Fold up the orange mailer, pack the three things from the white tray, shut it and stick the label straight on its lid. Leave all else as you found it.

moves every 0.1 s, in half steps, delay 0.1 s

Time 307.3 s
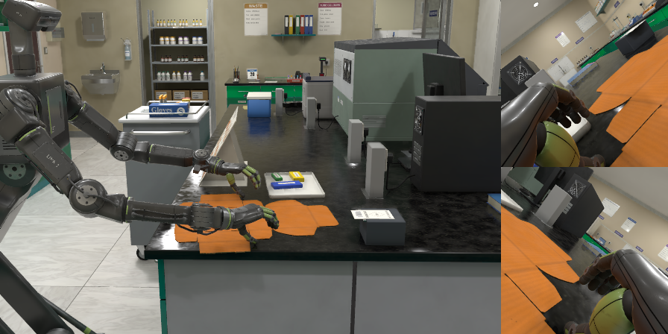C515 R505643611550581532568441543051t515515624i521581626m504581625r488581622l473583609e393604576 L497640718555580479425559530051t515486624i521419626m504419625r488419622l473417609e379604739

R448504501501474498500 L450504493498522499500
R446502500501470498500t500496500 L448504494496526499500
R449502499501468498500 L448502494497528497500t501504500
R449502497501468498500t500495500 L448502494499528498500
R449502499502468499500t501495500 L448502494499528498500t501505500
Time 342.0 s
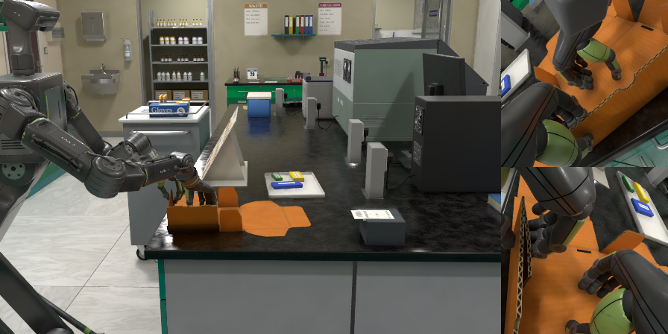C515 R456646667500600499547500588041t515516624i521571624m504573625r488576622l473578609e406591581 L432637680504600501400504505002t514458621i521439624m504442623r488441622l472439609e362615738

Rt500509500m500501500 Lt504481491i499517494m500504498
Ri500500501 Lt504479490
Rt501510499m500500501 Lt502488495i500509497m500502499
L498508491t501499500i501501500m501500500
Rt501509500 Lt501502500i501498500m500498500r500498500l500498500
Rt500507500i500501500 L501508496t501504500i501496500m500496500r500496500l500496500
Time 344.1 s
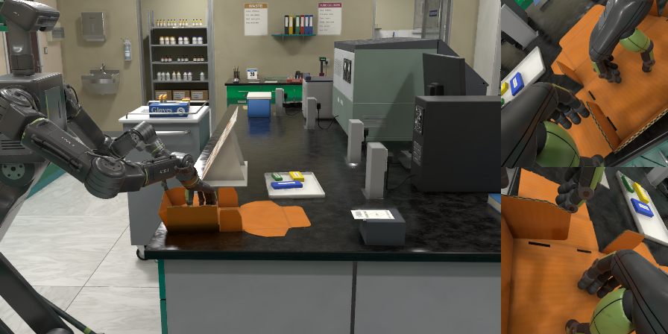C515 R455646667500600499547500588041t515517624i521572625m504574625r488576622l473578609e406591581 L436629694504600500401504509041t515481624i521424625m504426625r488423622l473424609e362608751

L539490510505536495500t501488497i500506499m500502499r500506500l500502500
L537492508505536495500t500498500i500501500m500501500
L536494505505534495500t501486497i500509499m500506499
L536494503505534495500t499503502i500501501m500502501
L537494502505536495500t500495499i500503500m500501500
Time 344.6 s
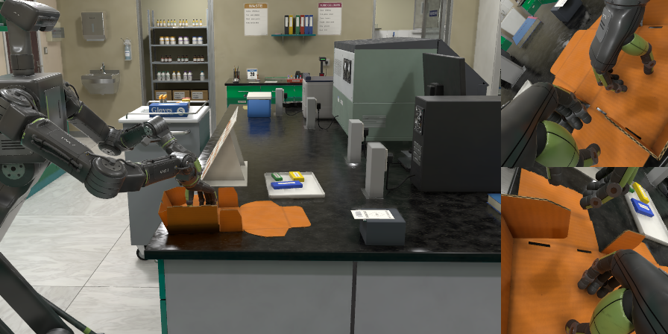C515 R455646667500600499547501588041t515517624i521572625m504574625r488576622l473578609e406590581 L446625697509599504409507542022t516469623i521432625m504431624r488430622l473428609e367601755

L537496500507536496500t499507502i500499501m500499501
L538498498505534495500
Rt500507500 L539500494505534495500i500499500
L539502494505536495500t500502500
L537504493505536495500
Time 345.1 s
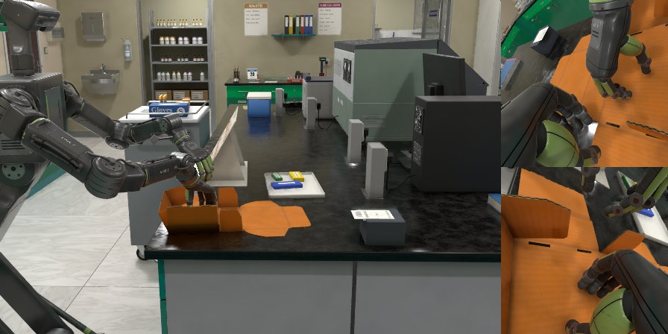C515 R455646667500600499547501588041t515517624i521572625m504574625r488576622l473578609e406590581 L456624696515599506429507570029t515475625i521432625m504431625r488430622l473428609e375595754

L537504493505536495500
L536506495507536496500
L536506495507534496500
L536506495505534495500
L538508496505536495500
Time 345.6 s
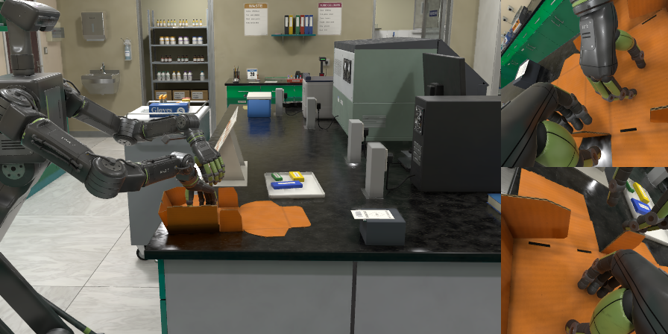C515 R455646667500600499547501588041t515516624i521572625m504574625r488576622l473578609e406590581 L466624694521598506456504590029t515475624i521431625m504431626r488430622l473428609e384591749

L538508496508536494500
L538508496508536494500
L538508496505536495500
L538508496505534495500
L530506496505528495500
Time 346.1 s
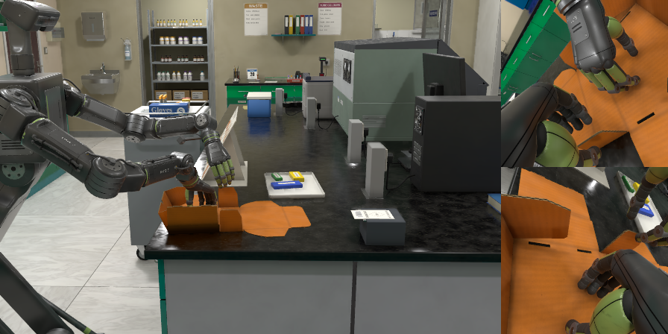C515 R455646667500600499547501588041t515516624i521572625m504574625r488576622l473578609e406590581 L476626693527596503488500599029t515475624i521431625m504431626r488430622l473428609e395585738

L515506498503516497500
hold
hold
hold
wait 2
L499502502
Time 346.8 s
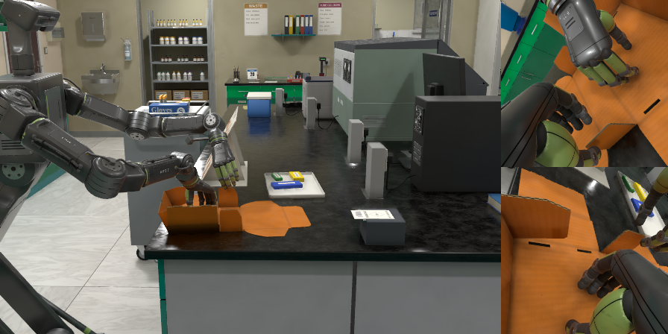C515 R455646667500600499547501588041t515516624i521572625m504574625r488576622l473578609e406590581 L479626693529596502499498600029t515475624i521431625m504431626r488430622l473428609e397583736

hold
hold
hold
L510530503t500497500i500501500m500501500r500503500l500504500
L517556505t501493498i500503499m500502499r500506500l500506500
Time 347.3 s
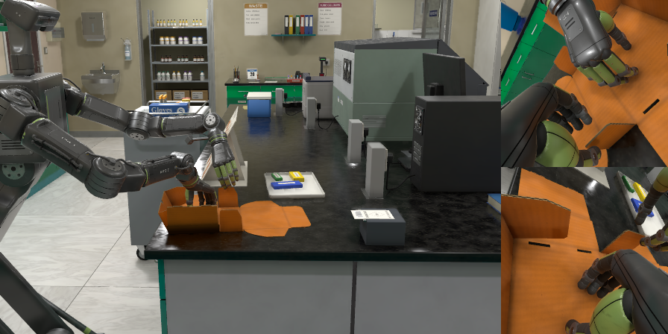C515 R455646667500600499547501588041t515516624i521572625m504574625r488576622l473578609e406590581 L479628693529596502498498600029t515475624i521431625m504431626r488431622l473429609e397584735

L518556503t500495500i500504500m500505500
L514540502t500496500i500504500m500505500r500504500l500503500
L508524502m500504500
L504510501i500501500m500501500
Lt500493498i500503499m500502499
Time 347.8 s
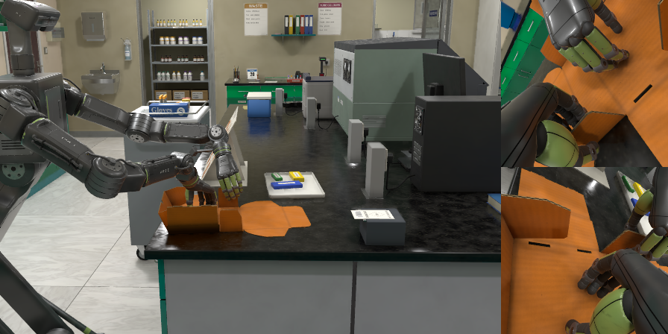C515 R455646667500600499547501588041t515516624i521572625m504574625r488576622l473578609e406590581 L482637694529596502498498600018t515469624i521436625m504436625r488437622l473434609e399585730

Lt500499500i500501500m500501500r500504500l500505500
Lt500495499i500503500m500502500
Lt500499501i500502501m500504501r500506500l500506500
Li500503500m500505500r500506500l500506500
Lt500499501i500504500m500505500r500506500l500506500
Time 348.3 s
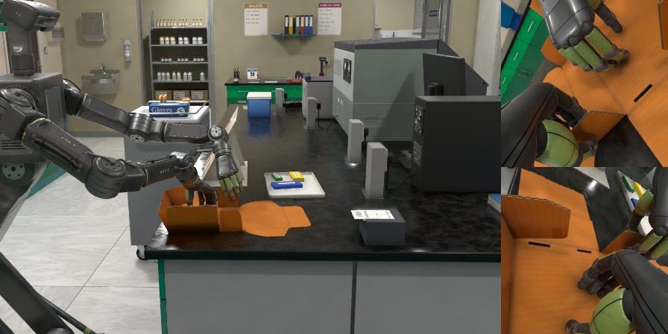C515 R455646667500600499547501588041t515516624i521572625m504574625r488576622l473578609e406590581 L482637694529596502498498600009t515464624i521440625m504441626r488443622l472441610e399585730

Lt500497501i500505500m500506500r500506499l500506500
Lt500496500m500505500
Lt500495500i500505500m500505500r500502500
Lt500494500i500505500m500504500
L496496499501500496500t500498500i500503500m500501500r500501500l500501500
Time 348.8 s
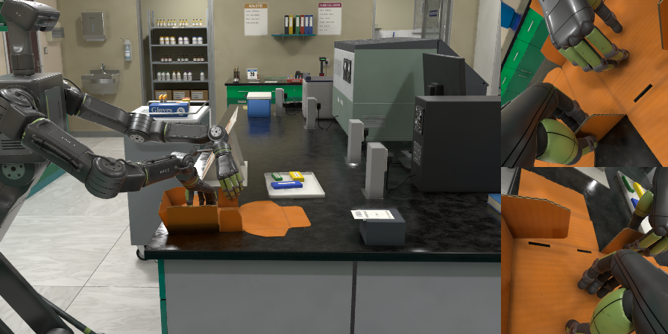C515 R455646667500600499547501588041t515516624i521572625m504574625r488576622l473578609e406590581 L482637694529596502499498600000t515462625i521445626m504447626r488449622l472447610e398585730

L488490499500500492500t500492497i500503498m500502498r500503500l500503500
L476486498502500486500t501486494i500506497m500504497
L466482495501498482500t502482492i500508496m501505497
L456484493502500478500t502483493r501503498
L450490493502500478500r501504498e445524560
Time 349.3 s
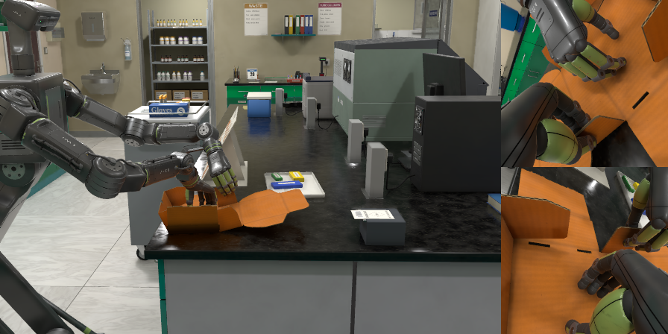C515 R456646667500600499547501588042t515516624i521572625m504573625r488576622l473578609e406590581 L476633693544590504498496600000t515461624i522447625m504448625r487450622l472450610e388592742

L446496494502500478500i499507498m500505498
L444504493501500480500i499506498r501503498
L446512494501500480500t503482494
L452518495501500480500
L455524496501500482500
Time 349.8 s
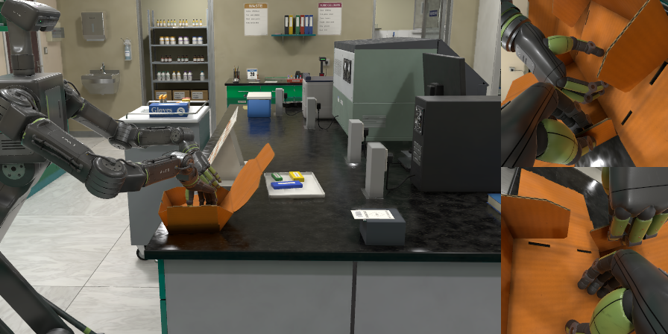C515 R455646667500600499547501588042t515516624i521572625m504574625r488576622l473578609e406590581 L464632691563578506497495600000t514461625i521447625m504448625r488449621l472450610e373598754

L461528498500500485500t505482493m500504498r500502499
L469528498501500488500
L478524498501500490500
L487518501
hold
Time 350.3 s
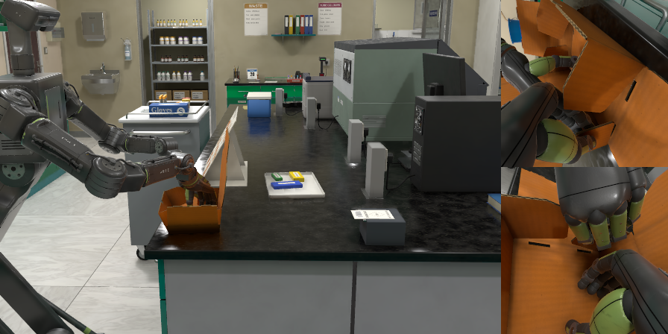C515 R455646667500600499547501588042t515516624i521572625m504574625r488576622l473578609e406590581 L457636691572569506497495600000t514460625i521447625m504447625r487448622l472450610e365601757

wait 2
R496530493t500506500r500501500 L498512501t505484494
R496520493t500502501i500504501m500504501r500503500l500502500 L498516501
R496500493t500497501i500508501m500506501r500505500l500505500 L498520501500500500500t505485494
R494478490t500495500i500508500m500507500r500505500l500506500 L499520502i499505498
R484448473t500487500i500514500m501513500r500510500l500510500 L501518504t506485495
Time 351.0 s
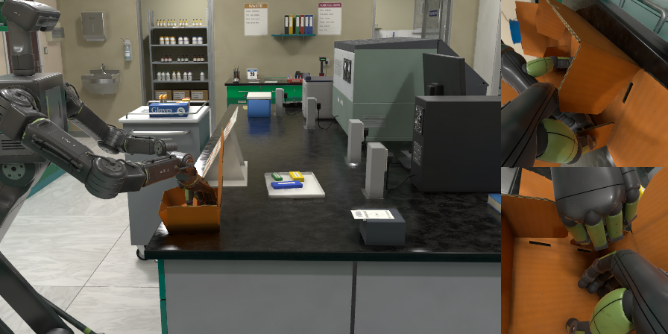C515 R455645666500600499547501588047t515516625i521578625m504578625r488579622l472582609e406590580 L457637690572569505497496600000t514460624i521447625m504448625r487448622l472450610e364602757

R471428453i500509500m500509500 L501516504501498502500
R455424453t500493500
R443426464m500501500
R431442480502504501500
R424462490505510497500
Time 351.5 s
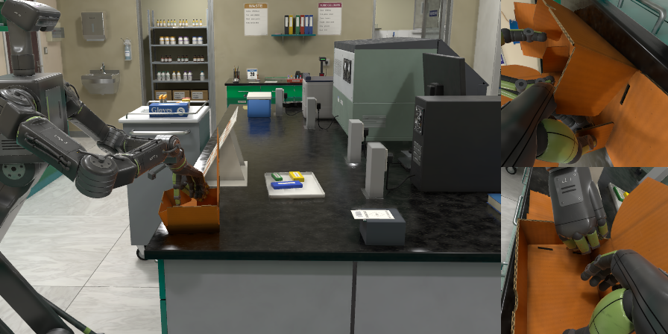C515 R445626656501600501548499588068t515505625i521588625m504588625r487588622l472590609e403584564 L457638690572569506497495600000t515460625i520447625m504448625r487448622l472450610e364602757

R428484498508518492500
R437500502511524489500e469526475
R448514507514528487500
R461526514516530488500
R482536522516530488500
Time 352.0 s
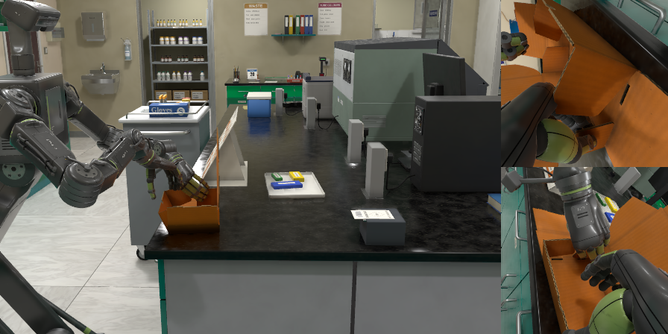C515 R428624657512599510564484575068t515505625i521588625m504588625r487588622l472590609e394594559 L457638690572569506497495600000t515460625i520447625m504448625r487448622l472450610e364602757

R504542526516530486500
R521544524516530486500
R527536522514526485500
R538514514509516490500
R544494507503506497500
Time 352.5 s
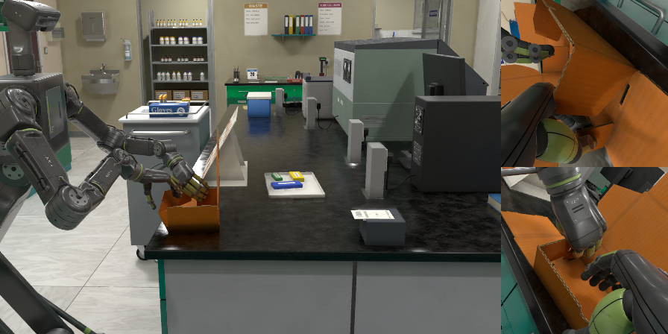C515 R431633663528594518578467553068t515505625i521588625m504588625r487588622l472590609e385607567 L457638690572569506497495600000t515460625i520447625m504448625r487448622l472450610e364602757

R543486503
R536490503
R524494502t500502500 L501522502501500498500
R512496501 L501530502502500492500
Re506494500 L499536502503498490500
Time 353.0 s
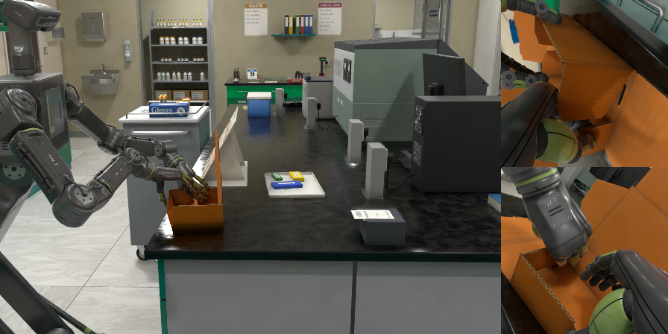C515 R441631664528594519579466552069t515504624i521588625m504588625r487588622l472590609e389605568 L458639691574567506497495600000t516460625i520446625m504448625r487449621l472450610e363603756

Rt500503500 L498540501502498492500
L501542502502500494500t503486495m501503499
R499502498t500501500 L503544505503500497500t500487495i500506498m501504499r500501500
R481498493t500499500 L502544507
R464488486t500504500i500495500m500495500r500496500l500495500
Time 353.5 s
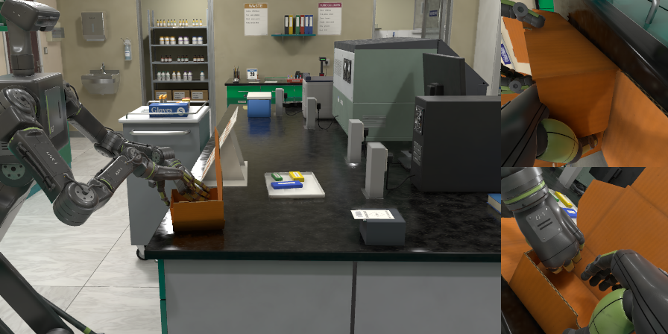C515 R440630664529594519579466551067t515506624i521588625m504588625r487588622l472590609e389604567 L459642690578563506495495600000t516460624i521446625m504448625r488450621l472450610e362604755

R474458474l500494500
R494432461t500504500i500495500m500495500r500496500l500495500
R507422452t500504500i500496500m500496500r500496500l500498500
R513424443t500502500i500499500m500499500e515444450
R517432436t500507500i500496500m500498500e507440442
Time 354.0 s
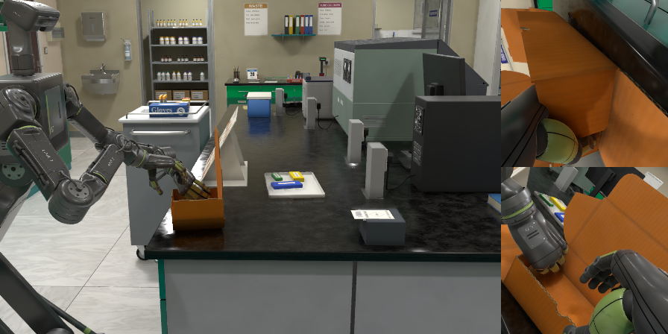C515 R436614654529594519579465551055t515511625i521581625m504582625r488583622l472584609e391596557 L459642690577564507495495600000t516460624i521446625m504448626r487450621l472450610e362604755

R520440431t500501500i500499500e494440436
R524450424501492496500t500506500i500496500m500497500
R530460417504484493500t500499500i500501500m500499500
R533474414506476491500
R535484414509472490500m500501500
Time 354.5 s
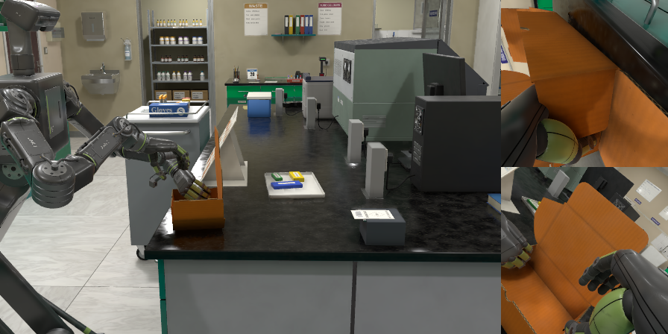C515 R443600633531592523573462557049t515515625i521579625m504580625r488582622l473583609e381578536 L459642690577564507495495600000t516460624i521446625m504448626r487450621l472450610e362604755

R532494428509476490500
R526502443506480491500e462446463 L497536505
R524506450506482491500e472454474
R525506451506484491500e477472484
R525512453506486493500e482494491
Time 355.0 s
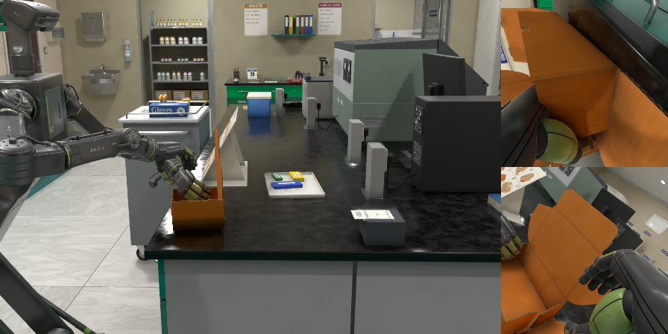C515 R450599615533588535555452568052t515514625i521580625m504580625r488582622l472583609e371564526 L459642690576564507495495600000t516460624i521446625m504448626r487450621l472450610e362604755

R522518456504486493500e486518498
R521516458504484493500e487534503
R525526453504478491500e493554513
R532544442506472487500e502568523
R532564442508470486500
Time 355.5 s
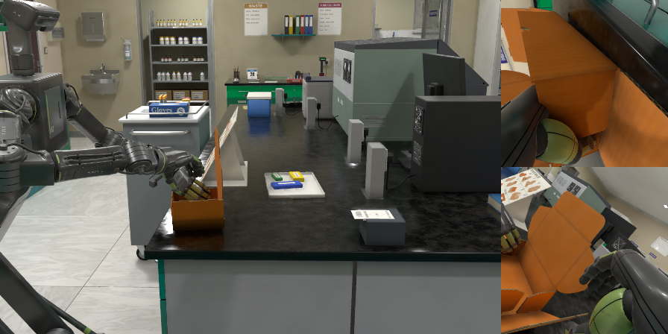C515 R456604602532584545539445574052t515514625i521580625m504580625r488582622l473583609e368575528 L459642690576564507495495600000t516460624i521446625m504448626r487450621l472450610e362604755

R530578456508468484500
R523592477508468484500
R515598500508470486500
R506578510505476489500
R502536507
